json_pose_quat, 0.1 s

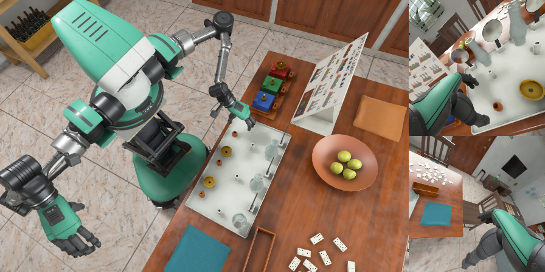R 397 -417 435, 0 -1 -100, 94 -34 0, 96, tips 15 -12 123, 21 106 124, 4 106 125, -13 107 122, -28 104 102. L 444 238 94, -1 0 -100, -96 -27 1, 77, tips 15 -1 125, 24 -93 126, 6 -93 125, -10 -40 66, -21 -39 60. Base. Camera 755 -260 1092, -36 31 -88, 78 62 -10
{"right": {"position": [0.397, -0.417, 0.435], "rotation": [0.002, 0.819, 0.574, -0.002], "gripper": 0.096, "thumb": [0.015, -0.012, 0.123], "index": [0.021, 0.106, 0.124], "middle": [0.004, 0.106, 0.125], "ring": [-0.013, 0.107, 0.122], "little": [-0.028, 0.104, 0.102]}, "left": {"position": [0.444, 0.238, 0.094], "rotation": [0.004, 0.796, -0.605, -0.004], "gripper": 0.077, "thumb": [0.015, -0.001, 0.125], "index": [0.024, -0.093, 0.126], "middle": [0.006, -0.093, 0.125], "ring": [-0.010, -0.040, 0.066], "little": [-0.021, -0.039, 0.060]}, "base": [0.000, 0.000, 0.000]}

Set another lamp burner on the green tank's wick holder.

{"right": {"rotation": [0.001, 0.818, 0.575, -0.002]}, "left": {"position": [0.450, 0.182, 0.090], "rotation": [0.001, 0.837, -0.548, 0.000], "gripper": 0.076, "index": [0.024, -0.092, 0.125], "ring": [-0.010, -0.040, 0.065], "little": [-0.022, -0.039, 0.060]}}
